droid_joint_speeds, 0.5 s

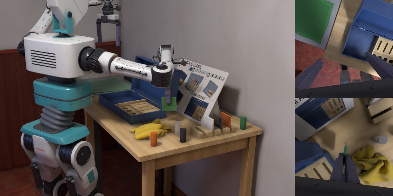R joints 29 82 -21 118 -96 99 -83, 366 -423 126, 4 -4 -100, -92 -39 -2, 7. L joints 131 11 -113 63 -49 98 -133, 503 75 357, 0 0 -100, 0 -100 0, 128. Torso joints 394. Base. Camera -1256 -1378 744, 79 53 -31, 56 -83 0

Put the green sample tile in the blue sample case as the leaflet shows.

[0.65, -0.45, -0.58, 0.15, -0.14, 0.23, -0.23, 1.00, 0.00, 0.00, 0.00, 0.00, 0.00, 0.00, 0.00, 0.00, -0.001, 0.000, 0.000, 0.000]
